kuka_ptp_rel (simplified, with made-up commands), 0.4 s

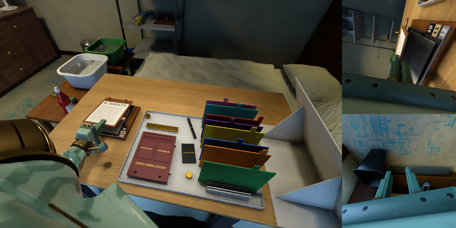R joints -21 19 -15 47 128 28 -72, 23 -443 456, 10 -41 -91, 79 59 -18, 30. L joints -26 -4 47 113 97 -20 23, 289 547 857, 87 46 -15, -13 -7 -99, 2. Torso joints 324. Base. Head 39 46. Camera 133 51 1361, 54 44 -72, 63 -78 0

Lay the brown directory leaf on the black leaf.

R: PTP_REL {A1 -0.01, A2 -0.02, A3 0.03, A4 -0.03, A5 -0.12, A6 -0.06, A7 0.12}
L: PTP_REL {A1 2.79, A2 -1.88, A3 1.74, A4 -3.77, A5 7.74, A6 -3.53, A7 -8.97}
L: GRIP(15.1)
